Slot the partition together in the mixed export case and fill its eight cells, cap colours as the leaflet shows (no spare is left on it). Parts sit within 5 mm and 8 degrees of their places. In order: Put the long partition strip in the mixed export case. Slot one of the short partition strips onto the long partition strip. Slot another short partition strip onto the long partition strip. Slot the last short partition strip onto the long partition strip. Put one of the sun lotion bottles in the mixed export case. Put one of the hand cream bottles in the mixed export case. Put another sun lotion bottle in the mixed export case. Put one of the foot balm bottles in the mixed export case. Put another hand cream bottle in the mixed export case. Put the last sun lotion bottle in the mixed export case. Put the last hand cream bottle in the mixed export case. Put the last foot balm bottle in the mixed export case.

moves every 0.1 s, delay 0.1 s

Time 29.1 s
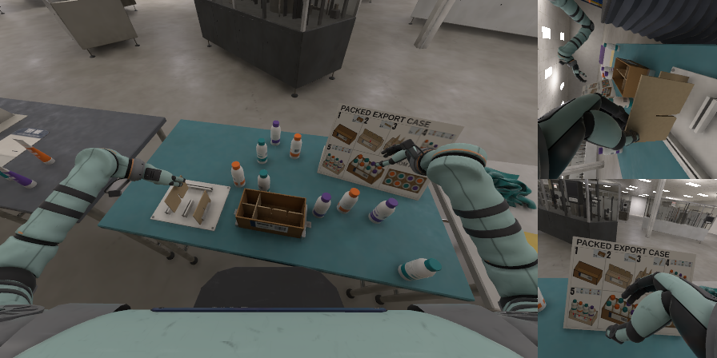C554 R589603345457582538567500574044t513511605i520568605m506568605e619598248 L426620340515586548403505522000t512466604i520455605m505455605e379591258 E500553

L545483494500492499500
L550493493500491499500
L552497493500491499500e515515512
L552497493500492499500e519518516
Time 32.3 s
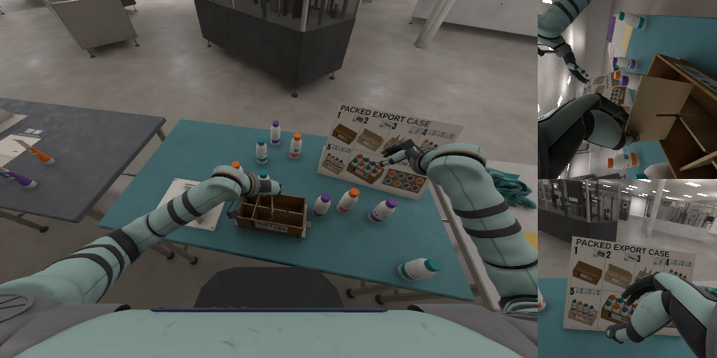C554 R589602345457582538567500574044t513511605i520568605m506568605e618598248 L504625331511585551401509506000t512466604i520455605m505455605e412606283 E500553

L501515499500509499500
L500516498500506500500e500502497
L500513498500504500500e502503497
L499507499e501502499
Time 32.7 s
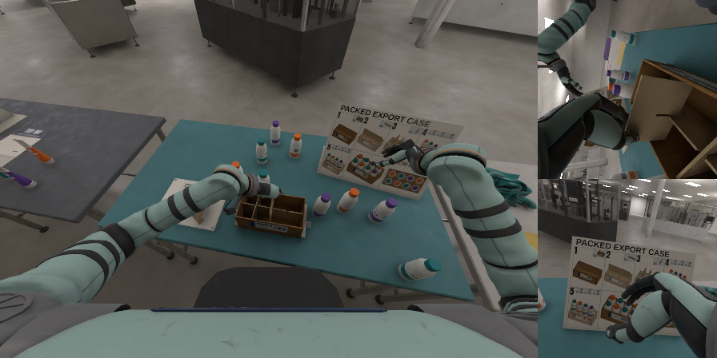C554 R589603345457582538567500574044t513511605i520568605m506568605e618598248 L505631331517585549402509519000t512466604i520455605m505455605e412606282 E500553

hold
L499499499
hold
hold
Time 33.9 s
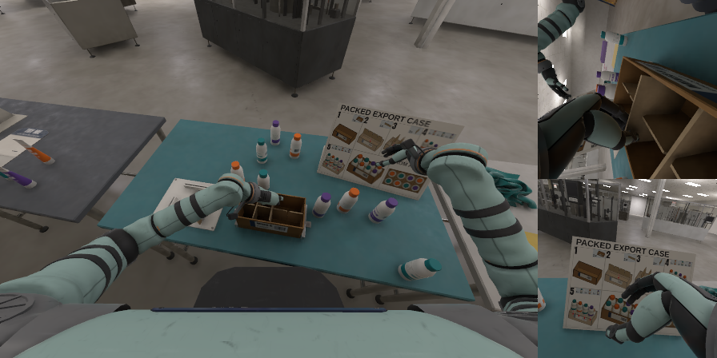C554 R589602345457582538567500574044t513511605i520568605m506568605e618598248 L505642331518586549402508520000t512466604i520455605m505455605e413608279 E500553

L499504498
L499500499500500501500
L499499499
hold
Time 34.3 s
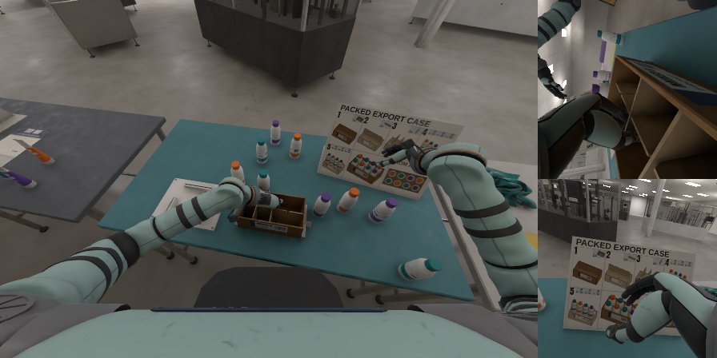C554 R589602345457582538567500574044t513511605i520568605m506568605e618598248 L505644331517586549402507521000t512466604i520455605m505455605e413609279 E500553

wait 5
Lt500494498i500502499m500503498
Lt499500500i500501500m500501500
Lt500501500i500499500m500499500
Lt500502500i500498500m500498500
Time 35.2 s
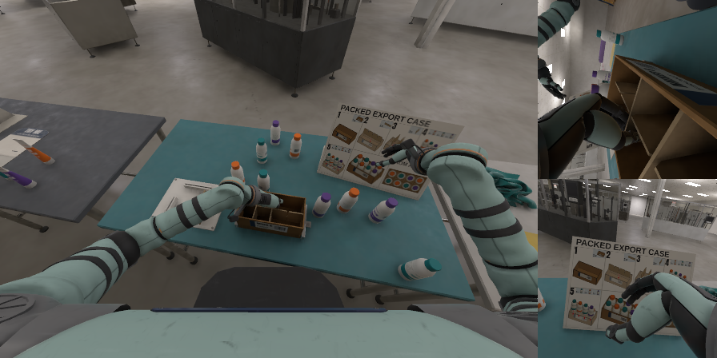C554 R589602345457582538567500574044t513511605i520568605m506568605e618598248 L505644331517586549402507521001t512467605i520454606m505454605e413609279 E500553

Lt500502500i500497500m500497500
Lt500503500i500497500m500497500
Lt501508500i500492500m500492500
hold
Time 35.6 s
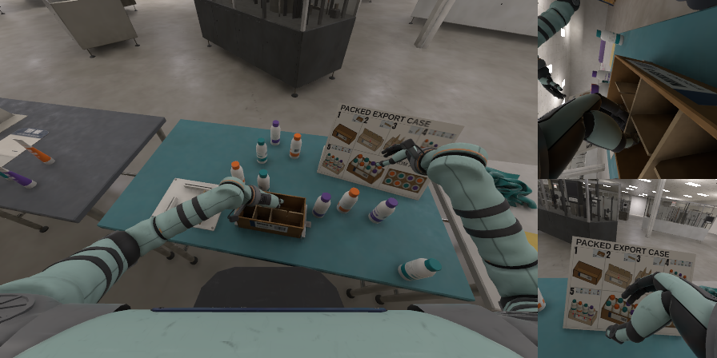C554 R589602345457582538567500574044t513511605i520568605m506568605e618598248 L505644331517586549402507521008t512471605i520451605m505450605e413609279 E500553

Lm500495500
hold
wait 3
L499498500
L499493499
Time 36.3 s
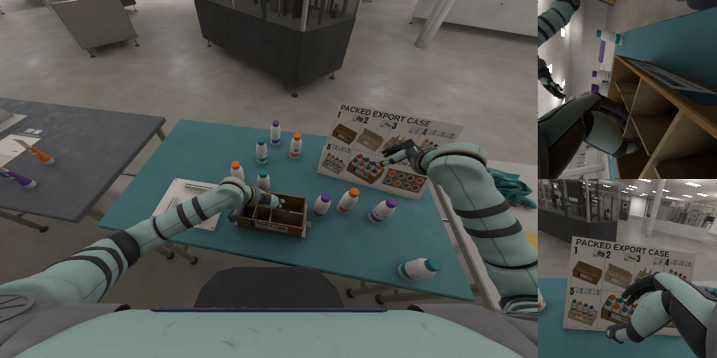C554 R589602345457582538567500574044t513511605i520568605m506568605e618598248 L505644331517586549402507521018t513476604i520445605m505445605e413609279 E500553

L499486499
L499475499e498495505
L499462499
L497454499
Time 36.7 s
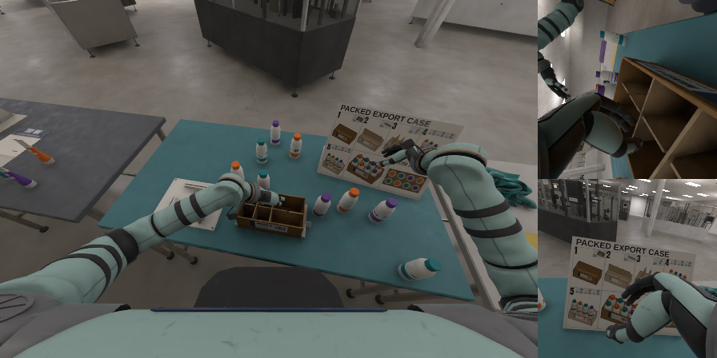C554 R589602345457582538567500574044t513511605i520568605m506568605e618598248 L505639331517586549402507520018t513476604i520445605m505445605e412607280 E500553

L493452499
L482461499
L466479499500501500500e471484495
L455495499e464488483
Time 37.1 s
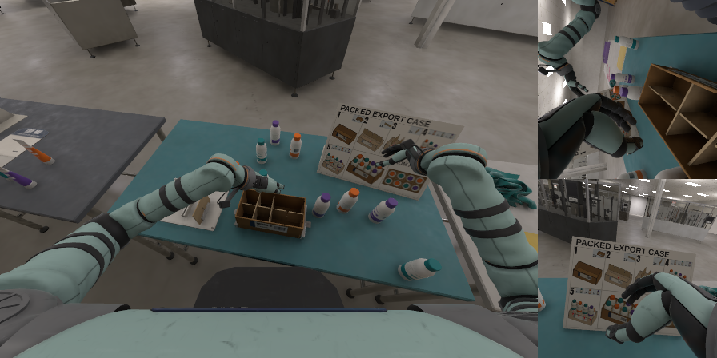C554 R589603345457582538567500574044t513511605i520568605m506568605e618598248 L499619331517586549402507521018t513476604i520445605m505445605e403598285 E500553

L450506499500501500500e463489476
L449511499e466489473
L450512499499501500500e469488472
L451513500
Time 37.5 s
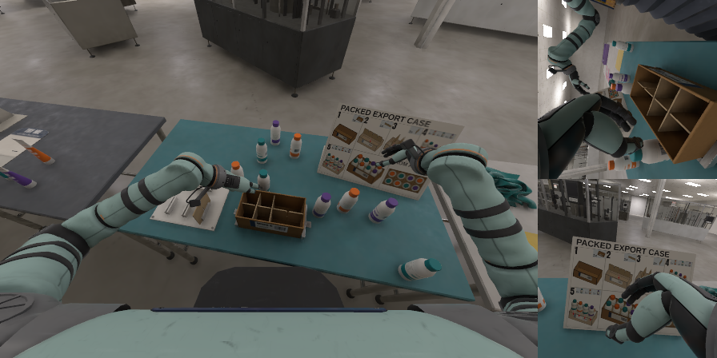C554 R589602345457582538567500574044t513511605i520568605m506568605e619598248 L478622331518586548403507522018t513476604i520445605m505445605e388593274 E500553

L452513500500501501500
L452513499
L451513499
L453511499
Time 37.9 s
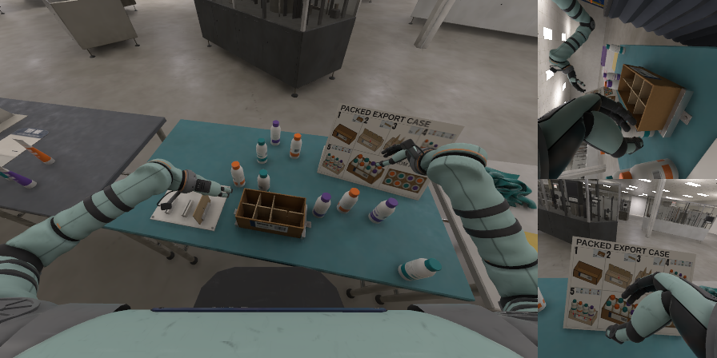C554 R589602345457582538567500574044t513511605i520568605m506568605e619598248 L457628331518586548403507523018t513476604i520445605m505445605e378587262 E500553

L457510499500501501500
L466509499
L478506499
L488502499
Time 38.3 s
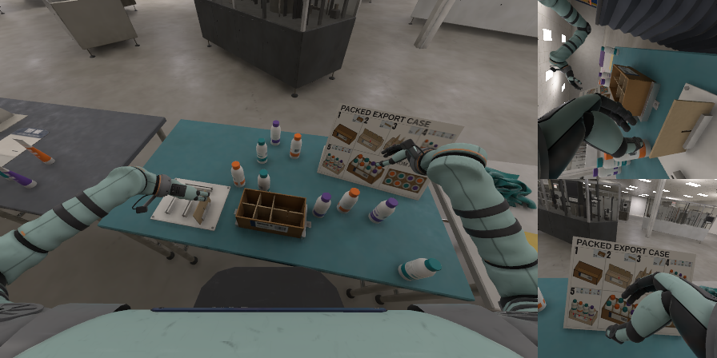C554 R589602345457582538567500574044t513511605i520568605m506568605e619598248 L440633331518586548403507524018t513476604i520445605m505445605e375585256 E500553

hold
hold
L500499499
hold
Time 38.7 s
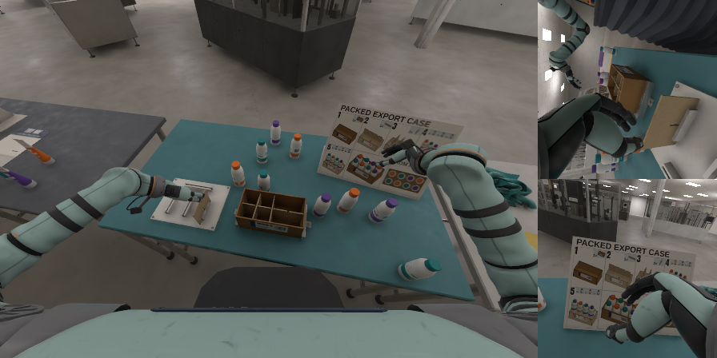C554 R589602345457582538567500574044t513511605i520568605m506568605e619598248 L438633331518586548403506524018t513476604i520445605m505445605e375584255 E500553

hold
hold
L501498499
hold
L501498499
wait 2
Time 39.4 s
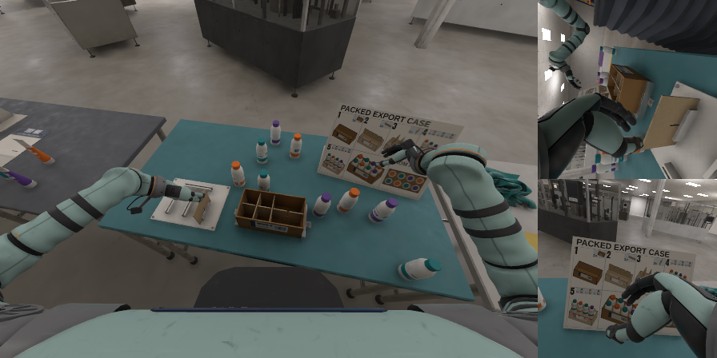C554 R589602345457582538567500574044t513511605i520568605m506568605e619598248 L438633331518586548403506524018t513476604i520445605m505445605e375584256 E500553

L502505503
L503512507
L504516509
L505517509500499501500t500497500i500503500m500503500
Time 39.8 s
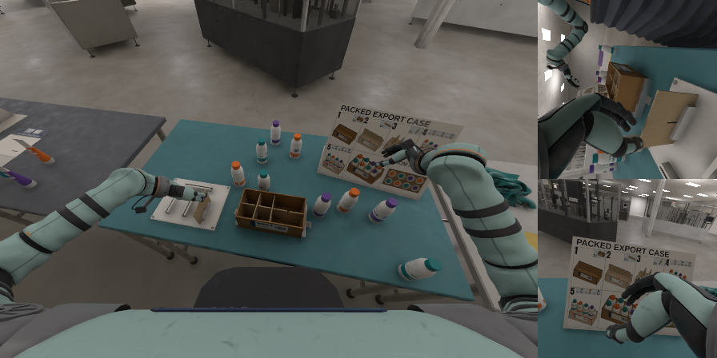C554 R589602345457582538567500574044t513511605i520568605m506568605e619598248 L439638334518586548403507524018t513476604i520445605m505445605e378588258 E500553

L504514508t500495500i500505500m500505500
L503510505t500495500i500505500
L502505502t500495500i500505500m500505500
Lt500495500i500505500m500505500
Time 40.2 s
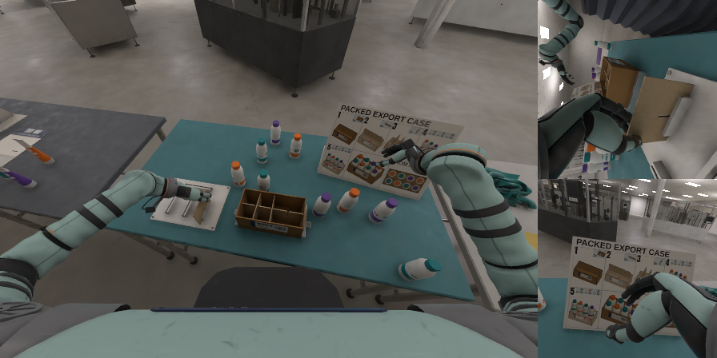C554 R589602345457582538567500574044t513511605i520568605m506568605e619598248 L441644337517586548403506524009t513471605i520450605m505450605e381592260 E500553

Li500505500m500505500
Lt500495500i500506500m500505500
Lt500495500i500505500m500505500
Lt500498499i499502499m500501499
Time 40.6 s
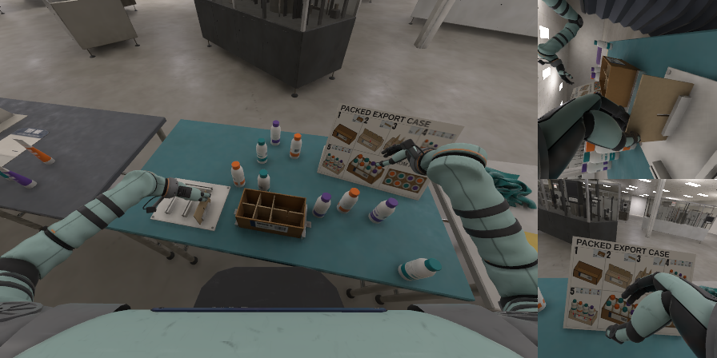C554 R589602345457582538567500574044t513511605i520568605m506568605e619598248 L441644337517586548403506523000t513468605i521455606m505455606e381592260 E500553

Lt501493497i499503498m500502498
Lt501488495i498504497m500504497
Lt501487495i499505497
Li498506498m499506498
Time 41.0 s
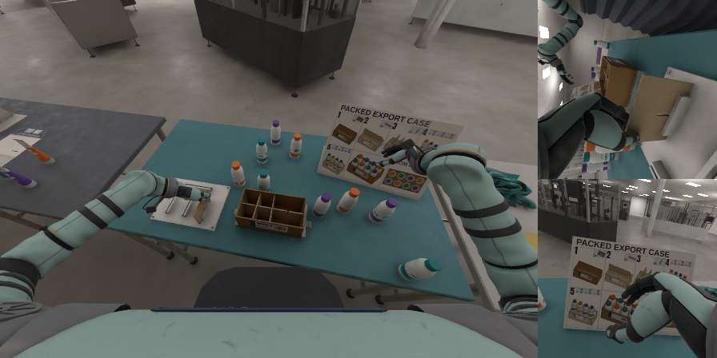C554 R589602345457582538567500574044t513511605i520568605m506568605e619598248 L441644337517586548403506523000t513466604i520455605m506455605e381592260 E500553

L500497499m499506497
L500489499
L500478499
L500468499
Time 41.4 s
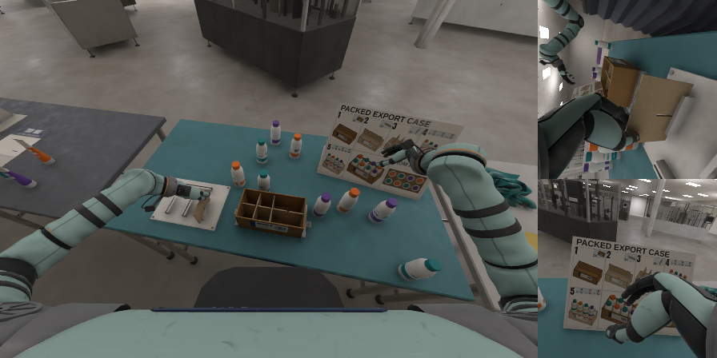C554 R589602345457582538567500574044t513511605i520568605m506568605e619598248 L441639337516586548403506523000t512466604i519455605m505455605e379589261 E500553

L500461499
L504454498
L511451498500498500500
L527462496499495500500
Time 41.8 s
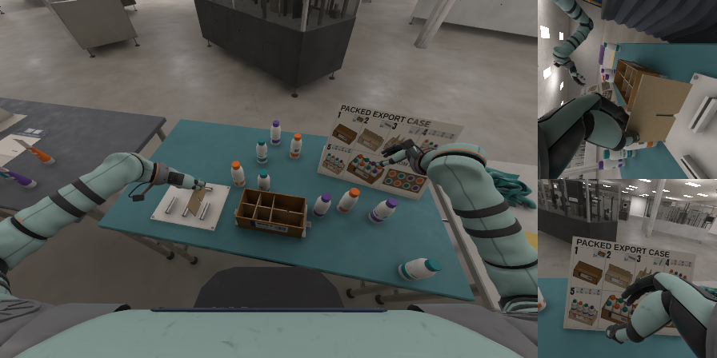C554 R589602345457582538567500574044t513511605i520568605m506568605e619598248 L443620337515586548403505522000t513466604i519455605m505455605e375579263 E500553

L542477494499492499500
L551489493500491499500e515512521
L555495493500491500500e522522524
L555496493500490500500e529526527
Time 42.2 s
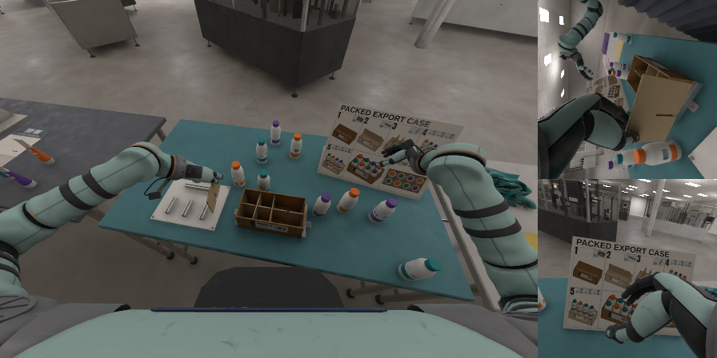C554 R589603345457582538567500574044t513511605i520568605m506568605e619598248 L463615335509587549401505509000t513466604i519455605m505455605e380582272 E500553

L555497492500490499500
L555497492501490499500
L555496492501490499500
L555497492500489500500e554527523
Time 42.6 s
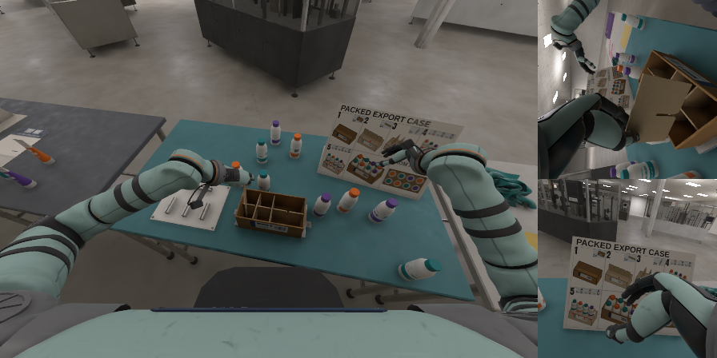C554 R589602345457582538567500574044t513511605i520568605m506568605e619598248 L487614332502586550400506494000t513466604i519455606m505455605e398594284 E500553

L554498493500489500500e559525519
L551498493500491500500e557519515
L546498493500492500500
L534498494500494500500
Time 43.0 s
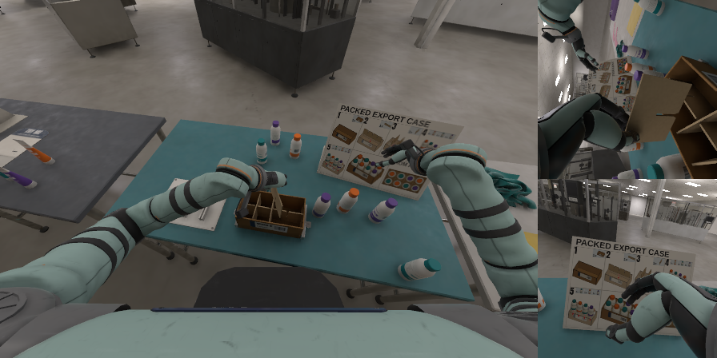C554 R589603345457582538567500574044t513511605i520568605m506568605e618598248 L509613329494587550402506479000t513466604i519455606m505455605e422602291 E500553

L520499496500496500500
L508499497
hold
L499499499501500499500
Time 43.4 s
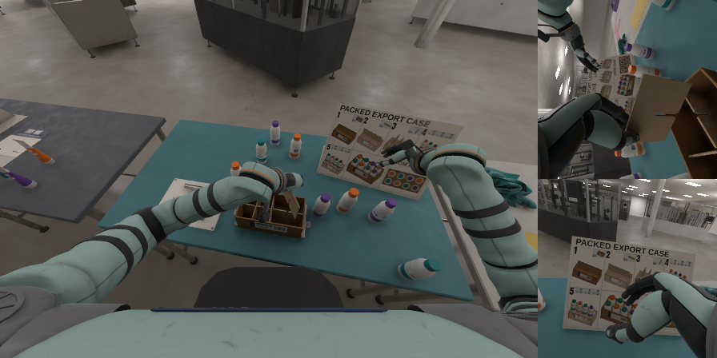C554 R588603345457582538567500574044t513511605i520568605m506568605e618598248 L515613328492587549403505475000t513466604i519455606m505455605e429603292 E500553

hold
hold
hold
hold
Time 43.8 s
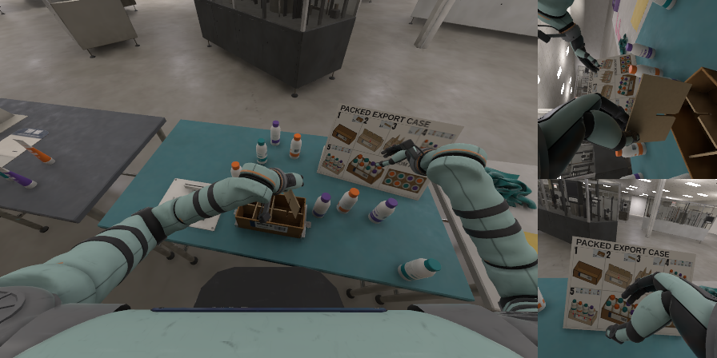C554 R589603345457582538567500574044t513511605i520568605m506568605e618598248 L515613329493586550403506475000t513466604i519455606m505455605e429604292 E500553

L498499499
L497499499
hold
hold
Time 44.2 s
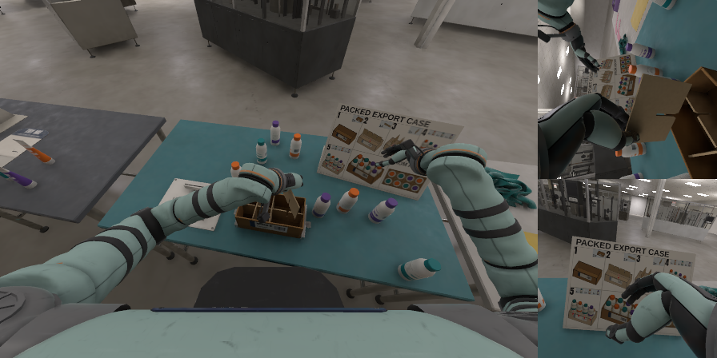C554 R589603345457582538567500574044t513511605i520568605m506568605e618598248 L515613329493586550403506475000t513466604i519455606m505456605e428604292 E500553

hold
L499507499499501499500
L498514499498502499500
L498516499499502499500
L498514499500502499500
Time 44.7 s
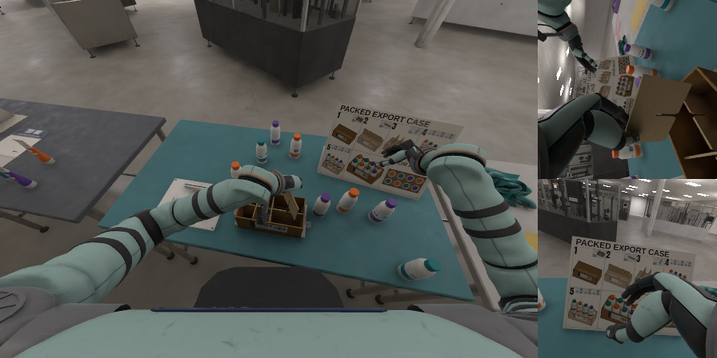C554 R589603345457582538567500574044t513511605i520568605m506568605e618598248 L515618329494587548403507477000t513466604i519455606m505456605e426605290 E500553

L499511499500502499500
L500509499500504499500
L501505499500509500500
L501502499500513500500
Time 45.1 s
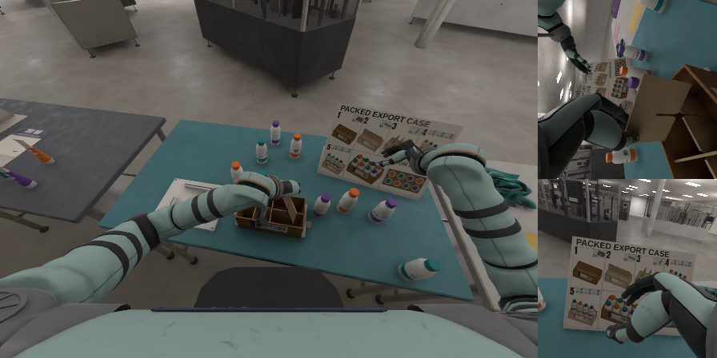C554 R589603345457582538567500574044t513511605i520568605m506568605e618598248 L515623329498587549402508483000t513466604i519455606m505456605e424605290 E500553

L502502499499516500500
L503502500499518500500
L503502500500518499500
L502502500500516499500
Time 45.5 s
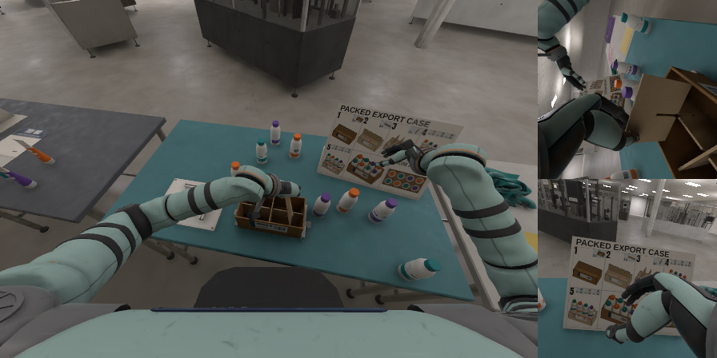C554 R589603345457582538567500574044t513511605i520568605m506568605e618598248 L517625329510588547401507507000t513466604i519455606m505456605e420598295 E500553

L501508499500512500500
L501515499500508500500
L500516499500505500500
L500513498500504500500
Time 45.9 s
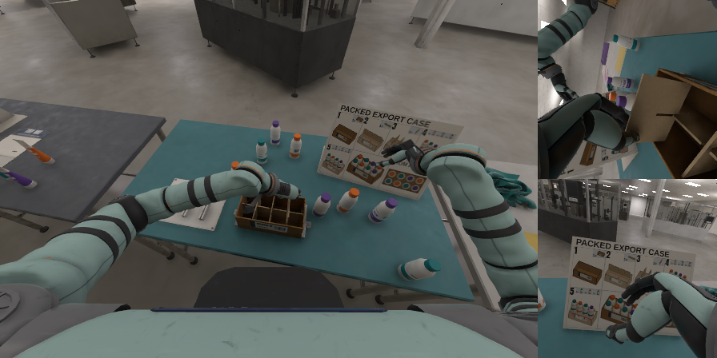C554 R589603345457582538567500574044t513511605i520568605m506568605e618598248 L518630329518587545403507523000t513466604i519455606m505455605e419597296 E500553

L499507499
hold
hold
hold
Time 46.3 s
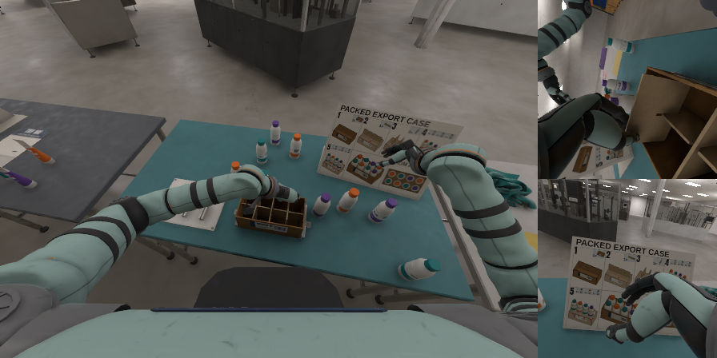C554 R589603345457582538567500574044t513511605i520568605m506568605e618598248 L518633329519588545404507526000t513466604i519455606m505456605e419597295 E500553

L501502498500501500500
L501506497
L500509497
L499512498
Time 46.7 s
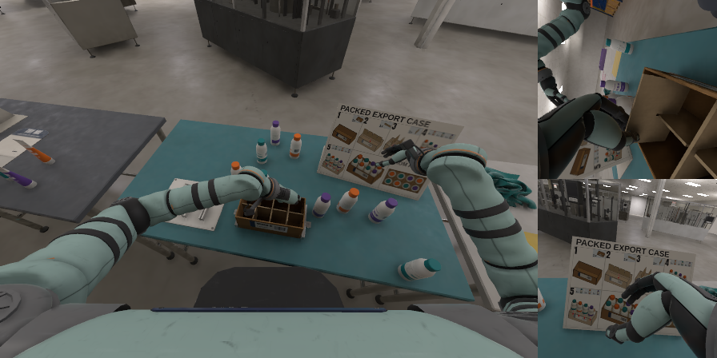C554 R589603345457582538567500574044t513511605i520568605m506568605e618598248 L519636328519588544404507527000t513466604i519455606m505456605e419598295 E500553

L499516499
L499518499
L499515499
L499510499
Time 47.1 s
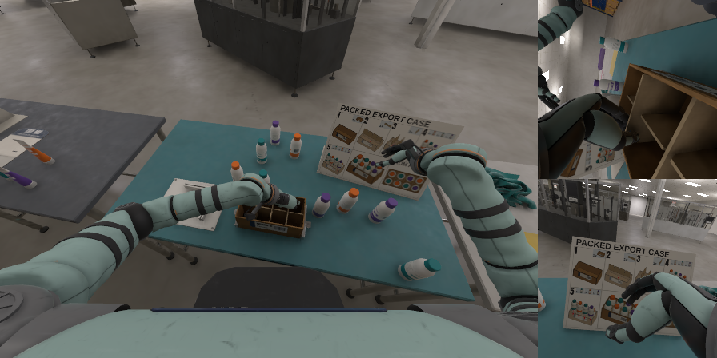C554 R589603345457582538567500574044t513511605i520568605m506568605e618598248 L519643328519588544404507527000t513466604i519455605m505455605e420601293 E500553

hold
L499500499
hold
hold
